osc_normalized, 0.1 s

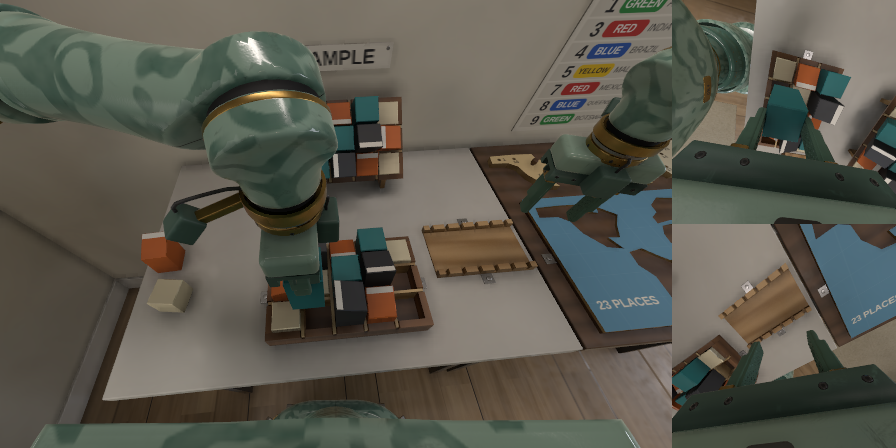R 441 -357 180, 0 0 -100, -27 -96 0, 62. L 320 41 220, 1 0 -100, 100 9 1, 48. Base. Camera 169 -2 529, 57 0 -82, -1 -100 0

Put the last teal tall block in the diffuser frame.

[0.000, 0.000, 0.000, 0.000, 0.000, 0.000, -0.13, -0.010, -0.011, -0.027, 0.000, 0.000, 0.000, 0.31, 0.000, 0.000, 0.000]
